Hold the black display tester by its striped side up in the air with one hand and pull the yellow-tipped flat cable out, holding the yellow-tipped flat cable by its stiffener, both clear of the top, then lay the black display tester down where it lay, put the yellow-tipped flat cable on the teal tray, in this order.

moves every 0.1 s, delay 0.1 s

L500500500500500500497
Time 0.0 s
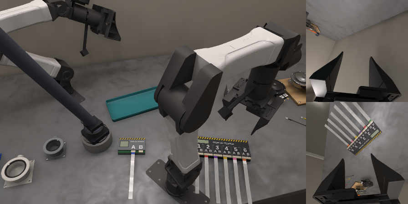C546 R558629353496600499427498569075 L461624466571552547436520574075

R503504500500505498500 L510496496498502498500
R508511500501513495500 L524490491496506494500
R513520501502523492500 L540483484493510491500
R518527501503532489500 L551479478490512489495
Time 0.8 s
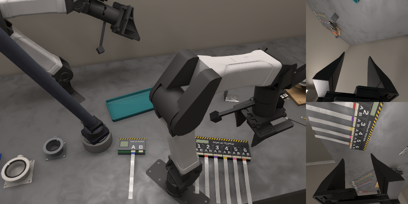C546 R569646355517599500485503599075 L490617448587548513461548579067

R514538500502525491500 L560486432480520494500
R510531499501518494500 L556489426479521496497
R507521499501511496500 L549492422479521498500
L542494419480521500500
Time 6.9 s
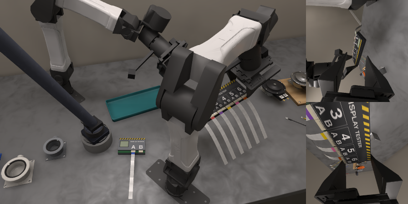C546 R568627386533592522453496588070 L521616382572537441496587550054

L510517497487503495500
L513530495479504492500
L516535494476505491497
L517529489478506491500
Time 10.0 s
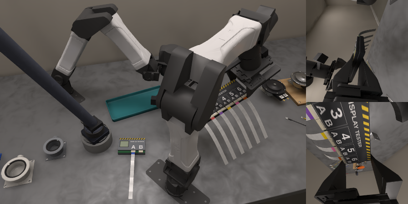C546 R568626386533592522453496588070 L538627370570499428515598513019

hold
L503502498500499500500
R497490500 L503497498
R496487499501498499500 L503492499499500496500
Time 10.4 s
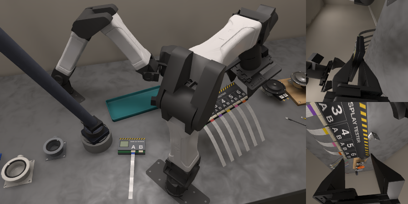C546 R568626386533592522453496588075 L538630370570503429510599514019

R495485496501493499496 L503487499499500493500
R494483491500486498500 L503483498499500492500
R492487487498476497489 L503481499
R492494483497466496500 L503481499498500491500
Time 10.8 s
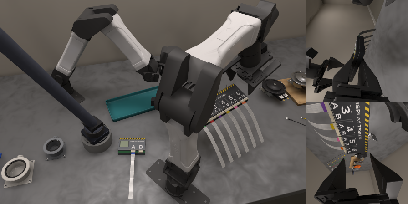C546 R566622383531592526439498579060 L538630370570503429510599514019

R490500479496458495490
R486505475495454496500
R484507476494453496489
R485507475494451496500
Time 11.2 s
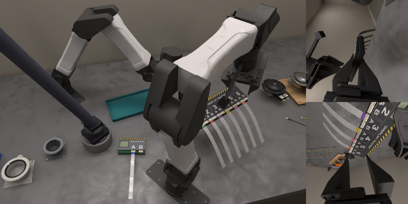C546 R563622377521591535408506538040 L538631370570503429510599514019

R486507476495453496490
R487506477495455496500
R487506480496460497496
R489504484497469498500
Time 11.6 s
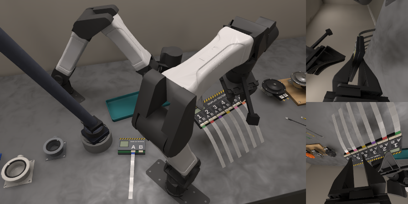C546 R558625368503593536406515470025 L538631370570503429510599514019

R491504488498480499500
R494502493499490501500
hold
hold
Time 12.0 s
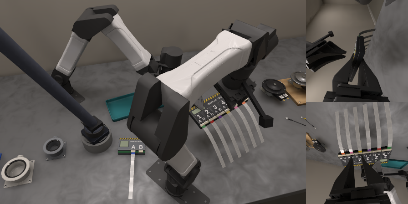C546 R557625366498594535413515453025 L538631370570503429510599514019

R497501498499500501500
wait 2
R499506499500500502500
R499511501500500503500
R498517502500500505500
R498520502500500506500
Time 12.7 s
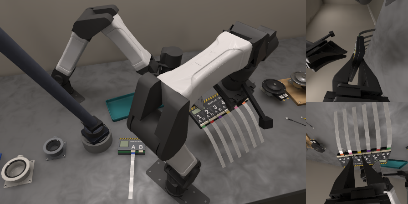C546 R556627366496594534413514453025 L538631370570503429510599514019

R498520503500500506500
R497518504501501504500
R498514504
R500511503500500501500
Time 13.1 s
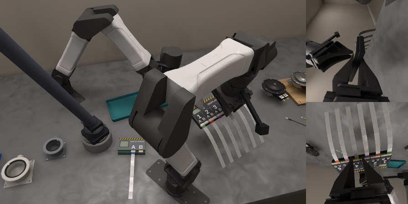C546 R555634367490593534412508454025 L538631370570503429510599514019

R500506502500500500500
R500504502
hold
hold
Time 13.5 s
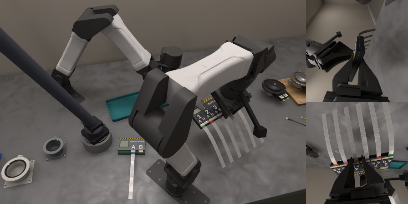C546 R555635367490593534412508454025 L538631370570503429510599514019

hold
R503501503501499500500
R505500505502499499500
R505499505503499499500
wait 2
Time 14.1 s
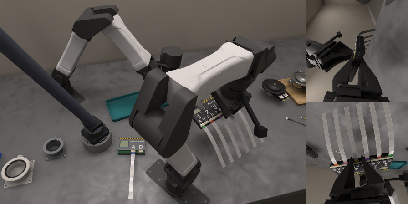C546 R555635367490593535412508453025 L538631370570503429509599514019

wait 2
R506499505
R506498506503499499500
R506498506
hold
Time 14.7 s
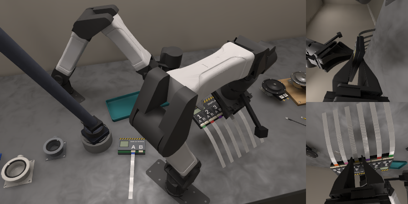C546 R556635367490593535412508453025 L538631370570503429509599514019

hold
hold
hold
R506497506503500499484
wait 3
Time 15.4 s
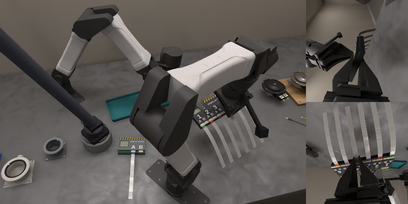C546 R556635367489593535412508453011 L538631370570503429509599514019

hold
R504498505502499499497
R504498505502499499506
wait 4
R507499499500500498500 L505478503499498491500
R509500493497501497500 L508477507498497490500
R510501488494502496500 L509475509498496490500
R512502483491504495500 L510474513498494490500
R513502479489504494500 L512473516498493489500
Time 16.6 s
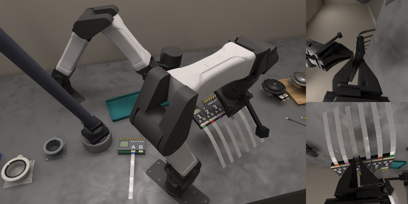C546 R556635367490593535412508453011 L539631371571503430510599514019

R514502476488504494500 L513472519498492489500
R514503475487504494500 L514471521
R508502482490503496500 L512471518498493489500
R504501487493502498500 L509470512498494489500
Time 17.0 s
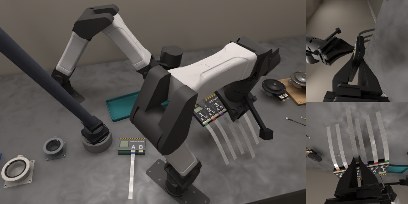C546 R560636362496596526411509455011 L541631375574503433509599514019

R502501489495502499500 L506470506
R500501492496501500500
R500501494 L503470503
hold
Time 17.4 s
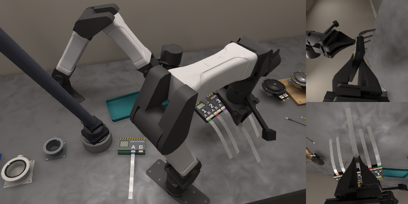C546 R561636360498598522411509456011 L542631377577503436508599515019

hold
R509491491503506494500 L505482492499505493500
R519480484507512487500 L507494480499512498500
R525467475511518481500 L512499469499519501500
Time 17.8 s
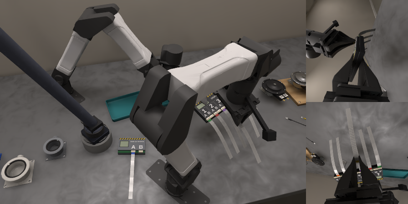C546 R563634358503597524409513460011 L542632375574505433507599515019

R524462470511520479500 L514500458499524501500
R520461469510519479500 L513500451499528500500
R515465473507516481500 L511502452499529500500
R510476482505510487500 L508504461500525500500
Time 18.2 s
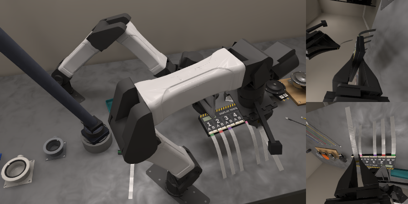C546 R570622347533589531409539486011 L547638361550510414502599513019

L506507473502519499500
L504510488505511497500
R503493501 L502511500506505496500
L499507503506502495500
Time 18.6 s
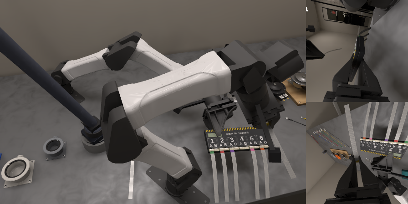C546 R571620343541586530411545493011 L550644353532516407499599516019

L500500503504501494500
L501494503502501494500
L502490502
hold
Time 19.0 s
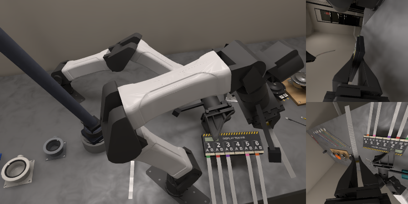C546 R571619343541586530411545493011 L548650354530523408499597524019

hold
hold
L500488501502501495500
L496491501506501496500
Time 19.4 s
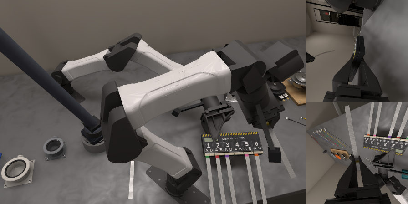C546 R571619343541586530411545493011 L548651354530524408499597524019

L493494503509500496500
L491492503511501495500
L491488501509501495500
L493488499508501497512
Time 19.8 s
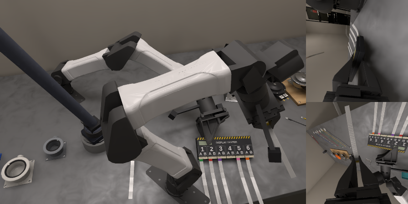C546 R571619343541586530411545493011 L544659356529538412496592539019

L495496498509501497500
L497500499511502497507
L500495500513503495500
L499500507514502496500
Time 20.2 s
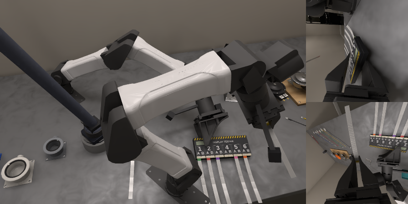C546 R571619343541586530411545493011 L542661356529549417498587550038

L499495513509502497500
L498491517504501498500
L498489519
L499488522501500500500
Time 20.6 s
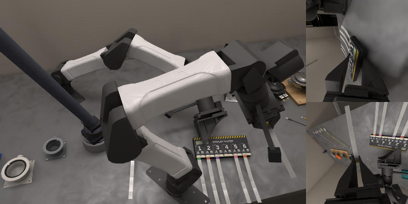C546 R571619343541586530411545493011 L542661361528556422502581559038

L500479525501499499500
L502468526501499498500
L503462523
L501465517
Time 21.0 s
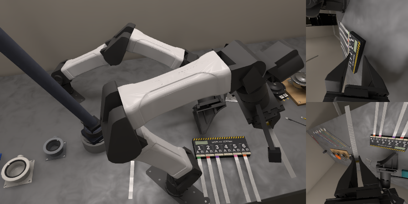C546 R571619343541586530411545493011 L542656369529557423501580560038

L499473509
L499480503
hold
hold
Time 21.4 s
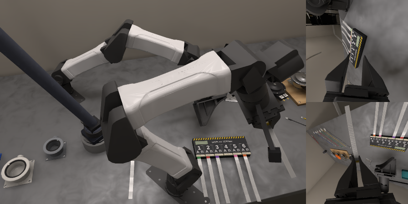C546 R571619343541586530411545493011 L542653372529558424500580560038

R494499509501504499500 L495484508499498498500
R483504517502509502500 L488483516500495498500
R468511528502514504500 L477479525500493498500
R458515534501519507500 L470474532500491498500
R453514540502523507500 L463472538500490498500
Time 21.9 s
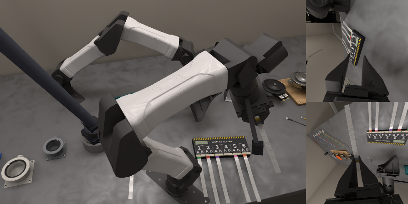C546 R563622351541587527409541505011 L536649378533558425497580560038

R452512541503525506500 L460473541501489499500
R451510542503525505500 L457478542501489499500
R452510544503524506500 L454483542500489498500
R451511546503525506500 L449488545500489498500
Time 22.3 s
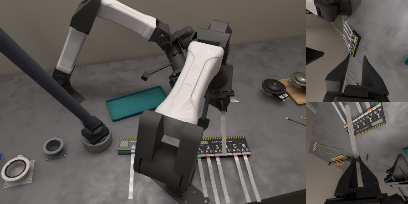C546 R544627369539590519412531536011 L520640394543557431489580559038

R450512545504524506500 L447490546500489499500
R446513546504524507500 L444491547499489499500
R446514545504523508500 L443493546499489500500
R445515546503523509500 L440496547499488501500
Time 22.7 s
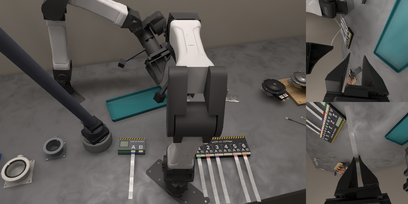C546 R525632386536593512426521564011 L501637413555557439481580557038

R448515543503522508500 L443497545499488501500
R451515539503521507500 L444496543499489501500
R456515534503518506500 L449495539499490501500
R461515532503516506500 L459493532499492500500
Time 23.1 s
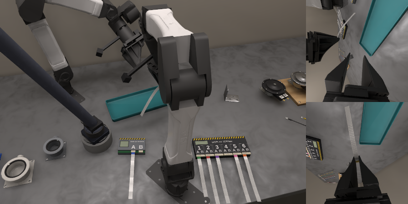C546 R507637403530595507446511583011 L481636432564558449471579554038

R464516532503514506500 L470493524499494499500
R500500500500500500500 L500500500500500500500
hold
hold
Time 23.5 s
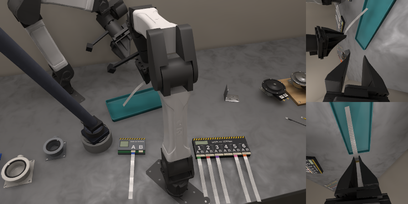C546 R501641409528596505454509588011 L475635437565558452469579553038

hold
hold
R500497500 L500500500
R494499504502503502500 L498499501503500502500
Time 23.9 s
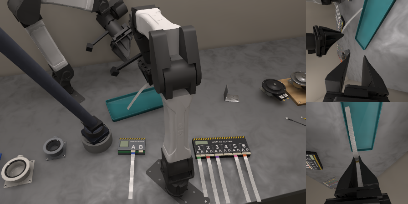C546 R502640407528596506453509588011 L475635437565558452469579553038

R488502510503506503500 L496499501506501505500
R481508517504509504500 L493498503509501508500
R478515520504510505500 L492497504512501510500
R486525516501507506500 L490497504513500511500
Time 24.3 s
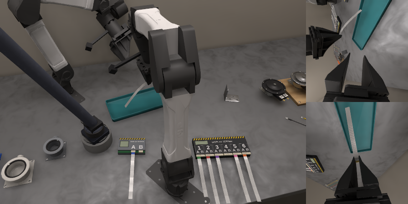C546 R497642411526596506460505592011 L473636438560567456462572558038

R497533510499504505500 L490497503513499512500
R503538505498502505500 L491496503510499510500
R508540502497501505500 L493496503508500507500
R510538502497500505500 L496496502505500504500
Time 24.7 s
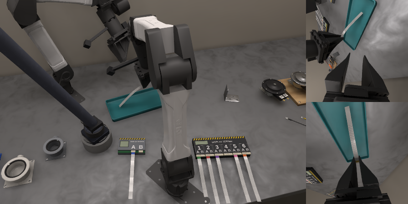C546 R496651414520598505465502594011 L470636439550580466453558567038

R509535501497500504500
R507529501498500503500
R505524501499500503500
R503518501
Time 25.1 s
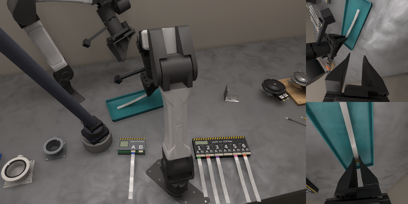C546 R499663415515599503465502594011 L469636439547582468452554569038

R502514500
R502510499498500501500
hold
R501506499
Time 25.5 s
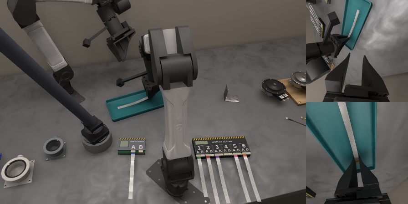C546 R500666415514599503466502594011 L469636439547582468452554569038

hold
hold
hold
R500504499499500501519
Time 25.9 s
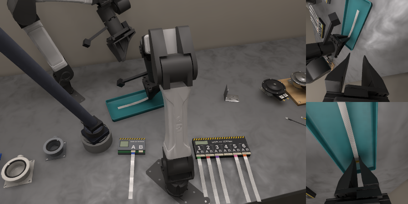C546 R500667415514599503466502594011 L469636439547582468452554569038

hold
hold
hold
R501498498
R501486496501500501500
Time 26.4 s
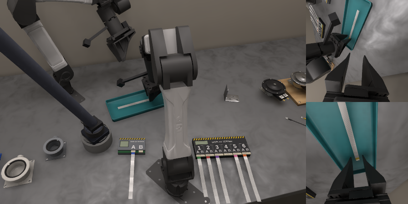C546 R500667415514599503466502594030 L469636439547582468452554569038

R503473490503500501500
R504461483505500502500
R505456474507500502500
R506456468509500502500
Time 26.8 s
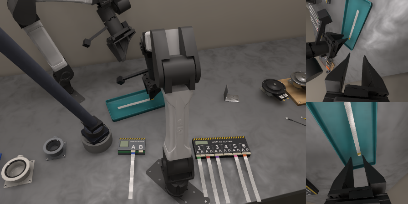C546 R501657411513599507466498594030 L469636439547582468452554569038

R506462468508499502500
R505471472506499502500
R504482479503500501500
hold
